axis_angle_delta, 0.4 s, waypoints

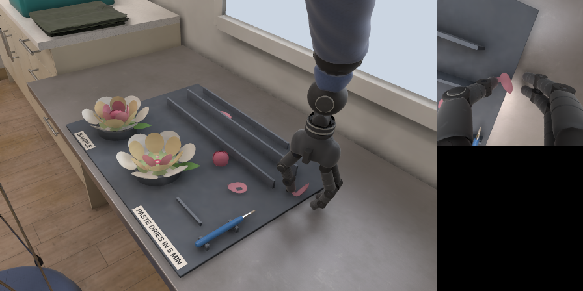R 523 -757 32, 1 0 -100, -8 -100 0, 47, tips 0 -36 177, 15 34 179, -15 34 179. Base. Camera -132 -900 634, 69 41 -60, 53 -85 3

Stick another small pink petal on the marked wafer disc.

position: 0.2 0.8 -0.1; rotation: -0.07 0.22 -0.97 0.8; gripper: 3.9; thumb: 0.0 0.6 0.0; index: 0.0 -0.5 0.0; middle: 0.0 -0.5 -0.1
base: 0.0 0.0 0.0
